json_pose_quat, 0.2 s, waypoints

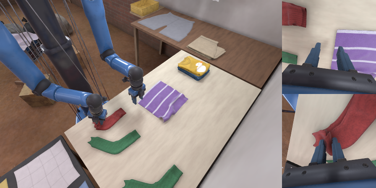R 355 -77 788, -11 -9 -99, 77 62 -14, 20. L 432 176 847, 0 0 -100, 0 100 0, 44. Base. Camera 833 -165 1566, -46 42 -78, 70 72 -2
{"right": {"position": [0.355, -0.077, 0.788], "rotation": [0.031, -0.432, -0.899, 0.063], "gripper": 0.020}, "left": {"position": [0.432, 0.176, 0.847], "rotation": [0.002, 0.001, 1.000, 0.002], "gripper": 0.044}, "base": [0.000, 0.000, 0.000]}

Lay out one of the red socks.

{"right": {"position": [0.371, -0.065, 0.801], "rotation": [0.007, -0.433, -0.901, 0.016], "gripper": 0.025}, "left": {"position": [0.433, 0.176, 0.847]}}
